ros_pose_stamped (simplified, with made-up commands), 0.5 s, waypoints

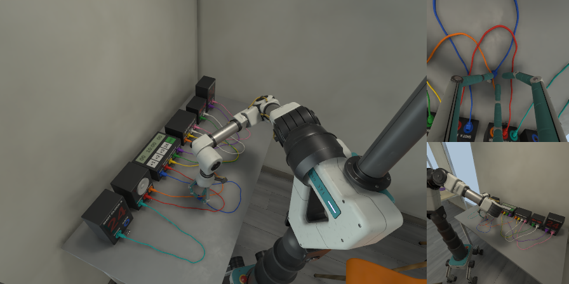R 273 -351 48, 12 -4 -99, 75 66 6, 24, tips 0 -19 200, 16 9 199, -16 9 199. Base. Camera 370 202 1029, -17 -66 -73, -98 21 4
pose: {position: {x: 0.2728, y: -0.3514, z: 0.0475}, orientation: {x: 0.410, y: 0.910, z: 0.004, w: 0.063}}
gripper: {position: 0.0243}
thumb: {thumb_x: 0.0000, thumb_y: -0.0187, thumb_z: 0.1997}
index: {index_x: 0.0162, index_y: 0.0089, index_z: 0.1993}
middle: {middle_x: -0.0159, middle_y: 0.0092, middle_z: 0.1994}
base: {forward: 0.0000, left: 0.0000, turn_left: 0.000}

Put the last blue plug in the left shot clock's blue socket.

pose: {position: {x: 0.2668, y: -0.3478, z: 0.0130}, orientation: {x: 0.410, y: 0.912, z: -0.010, w: 0.024}}
gripper: {position: 0.0247}
thumb: {thumb_x: 0.0000, thumb_y: -0.0186, thumb_z: 0.1997}
index: {index_x: 0.0162, index_y: 0.0090, index_z: 0.1996}
middle: {middle_x: -0.0158, middle_y: 0.0093, middle_z: 0.1995}
